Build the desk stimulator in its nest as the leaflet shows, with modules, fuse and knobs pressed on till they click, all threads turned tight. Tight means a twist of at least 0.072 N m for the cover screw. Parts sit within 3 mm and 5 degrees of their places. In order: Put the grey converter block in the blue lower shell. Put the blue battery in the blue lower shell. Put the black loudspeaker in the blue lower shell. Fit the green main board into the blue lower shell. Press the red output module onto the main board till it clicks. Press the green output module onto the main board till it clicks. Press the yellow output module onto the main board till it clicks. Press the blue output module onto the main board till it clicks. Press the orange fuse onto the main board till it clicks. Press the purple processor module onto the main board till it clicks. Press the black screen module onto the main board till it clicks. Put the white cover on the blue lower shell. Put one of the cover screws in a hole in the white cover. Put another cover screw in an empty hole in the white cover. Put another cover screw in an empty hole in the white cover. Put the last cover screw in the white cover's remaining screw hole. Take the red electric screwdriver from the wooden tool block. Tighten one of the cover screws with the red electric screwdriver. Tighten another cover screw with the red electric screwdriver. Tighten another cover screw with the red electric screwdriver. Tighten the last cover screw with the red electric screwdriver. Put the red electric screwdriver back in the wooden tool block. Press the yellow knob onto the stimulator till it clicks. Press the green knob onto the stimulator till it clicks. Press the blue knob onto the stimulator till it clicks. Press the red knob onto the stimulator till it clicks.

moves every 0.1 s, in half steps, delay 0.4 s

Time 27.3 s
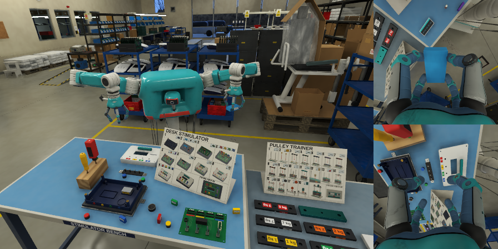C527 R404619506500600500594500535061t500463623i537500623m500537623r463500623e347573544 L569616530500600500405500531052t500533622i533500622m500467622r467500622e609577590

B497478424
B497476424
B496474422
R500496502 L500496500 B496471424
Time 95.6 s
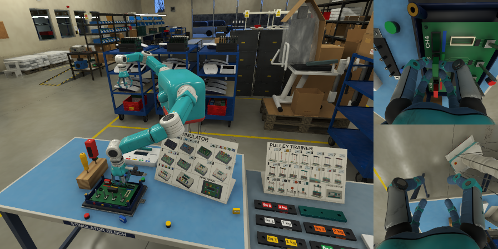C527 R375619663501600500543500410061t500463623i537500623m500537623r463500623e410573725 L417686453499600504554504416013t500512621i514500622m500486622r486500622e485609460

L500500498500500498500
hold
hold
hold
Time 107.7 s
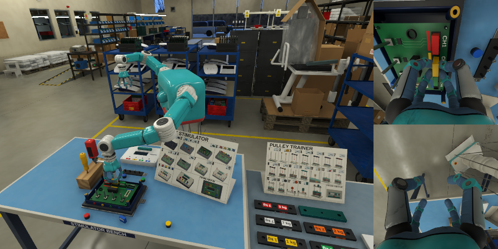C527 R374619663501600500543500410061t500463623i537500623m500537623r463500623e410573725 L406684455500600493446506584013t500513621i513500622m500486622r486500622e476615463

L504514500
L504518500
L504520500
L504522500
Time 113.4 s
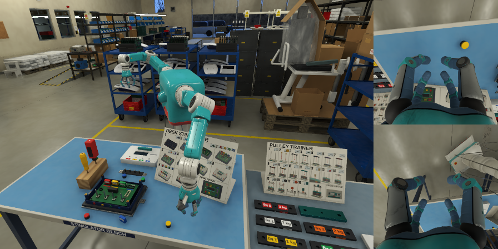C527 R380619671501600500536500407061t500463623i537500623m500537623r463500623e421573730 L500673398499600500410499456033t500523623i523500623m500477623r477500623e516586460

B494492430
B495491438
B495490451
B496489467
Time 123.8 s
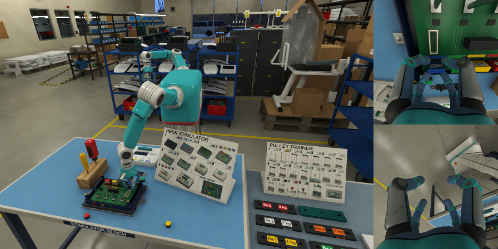C527 R417620704501600500499500400061t500463623i537500623m500537623r463500623e476573744 L428687451497600505415500447033t500523623i523500623m500477623r477500623e464572463

L516380507498500498500
L514406505
L510430505e545476523
L506438504500502498500e574502497
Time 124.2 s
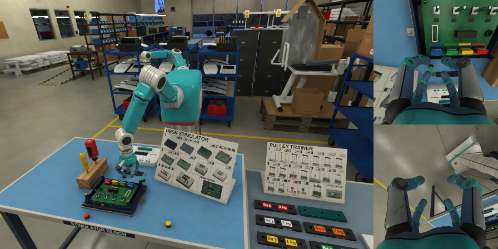C527 R417620705501600500499500400061t500463623i537500623m500537623r463500623e476573744 L430666452497600503415499447033t500523623i523500623m500477623r477500623e467555474

L508438502e595526480
L510438503498500498500e596544472
L508438504e586556469
L506438504498500498500e570562468
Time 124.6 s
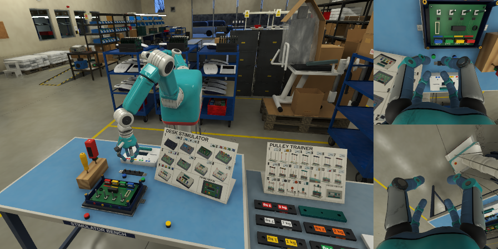C527 R417620705501600500499500400061t500463623i537500623m500537623r463500623e476573744 L433645453498600502415499447033t500523623i523500623m500477623r477500623e476543484

L506438502e552560473
L506440502e533550478
L506456504e519532487
L502478502e506512494
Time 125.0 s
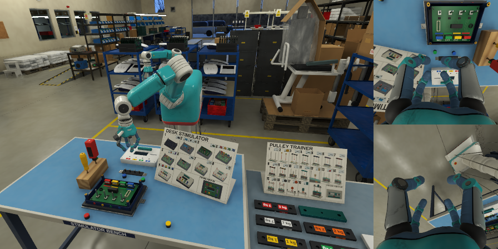C527 R417620705501600500499500400061t500463623i537500623m500537623r463500623e476573744 L435632454499600501415499447033t500523623i523500623m500477623r477500623e497551479

L500494500
hold
hold
hold
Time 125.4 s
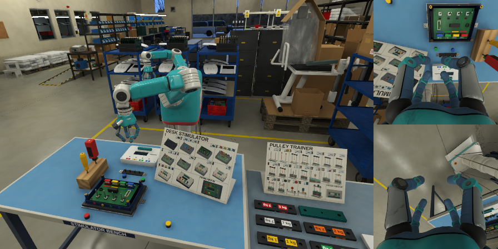C527 R417620704501600500499500400061t500463623i537500623m500537623r463500623e476573744 L436620454499600500416499446033t500523623i523500623m500477623r477500623e505561474

hold
L498498502
hold
hold
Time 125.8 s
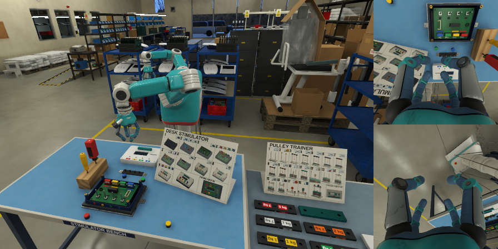C527 R417620704501600500499500400061t500463623i537500623m500537623r463500623e476573744 L436620454500600500416500446033t500523623i523500623m500477623r477500623e505562474

hold
B500500501
B498500507
B495500518
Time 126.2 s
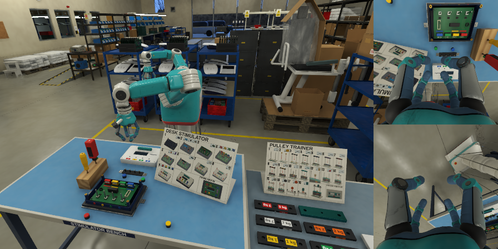C527 R417620705501600500499500400061t500463623i537500623m500537623r463500623e476573744 L436620454500600500415500447033t500523623i523500623m500477623r477500623e505562474

B493500531
R504496498 L508498498 B490501542
R500498498 L506498498 B487502553
B485502564
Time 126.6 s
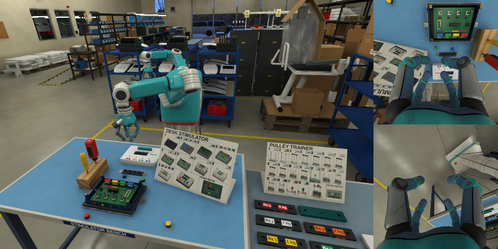C527 R416620704501600500500500400061t500463623i537500623m500537623r463500623e476573744 L436620454500600500416500446033t500523623i523500623m500477623r477500623e506562474

B484503574
R502498500 B482504581
R500498498 L502498500 B481505589
B481506596
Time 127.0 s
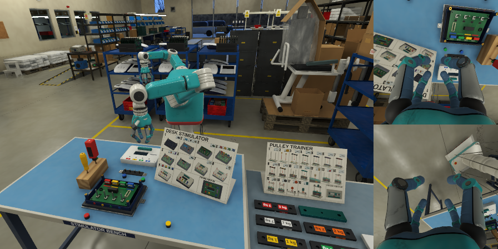C527 R410620696501600500510500400061t500463623i537500623m500537623r463500623e465573742 L457620449500600500422500438033t500523623i523500623m500477623r477500623e524562477

B481507599
R498498500 L500498500 B482508599
B484509597
B487509591
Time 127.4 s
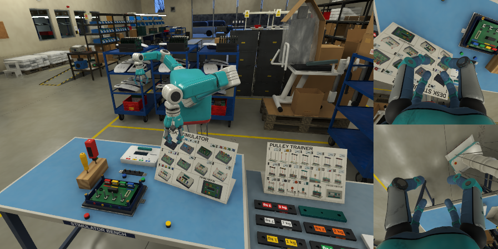C527 R403620680501600500528500404061t500463623i537500623m500537623r463500623e448573736 L493620446500600500434500425033t500523623i523500623m500477623r477500623e554562485

R500498500 B489510581
B492510566
R500498504 B494511552
L498498500 B497512535
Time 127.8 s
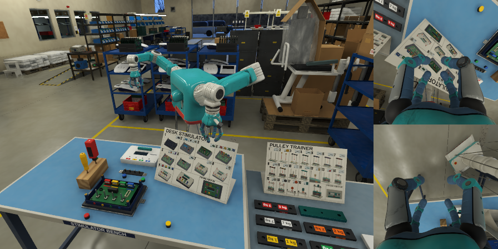C527 R397620660501600500547500412061t500463623i537500623m500537623r463500623e430573724 L534620450499600500451500413033t500523623i523500623m500477623r477500623e584562500

R500498502 L496498498
L496498498 B500513511
R500498504 L494498500 B500513512
B501513519
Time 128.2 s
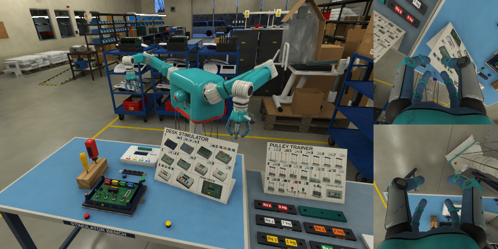C527 R393620644500600500560500420061t500463623i537500623m500537623r463500623e416573711 L562620457499600500466500406033t500523623i523500623m500477623r477500623e604562515

R504496500 L506498502 B501514524
B500514527
L500498498 B500514535
B500515543
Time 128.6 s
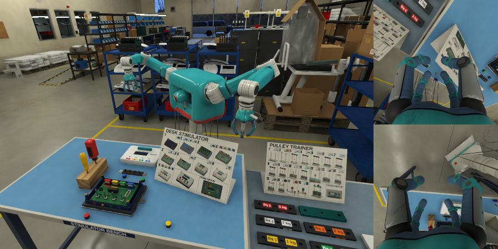C527 R391620638501600500564500423061t500463623i537500623m500537623r463500623e412573707 L567620459500600500470500405033t500523623i523500623m500477623r477500623e608562519

B500516547
B500517551
B500518557
R500498498 B499518561
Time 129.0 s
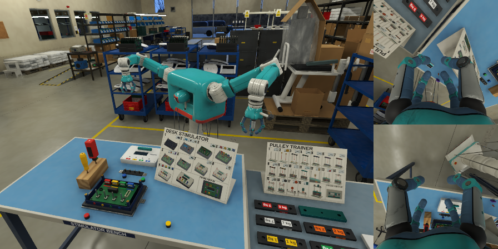C527 R389620627501600500570500429061t500463623i537500623m500537623r463500623e403573698 L580620465500600500478500402033t500523623i523500623m500477623r477500623e615562528

L502498502 B499520565
B500521568
L502498500 B500523570
R500498496 B499523570
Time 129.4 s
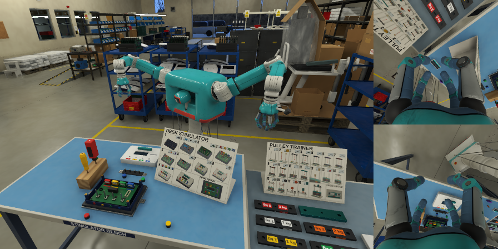C527 R387620607500600500581500441061t500463623i537500623m500537623r463500623e389573679 L601620477500600500494500400033t500523623i523500623m500477623r477500623e626562544

B498525574
B499527574
R502498498 B499530572
B498529577
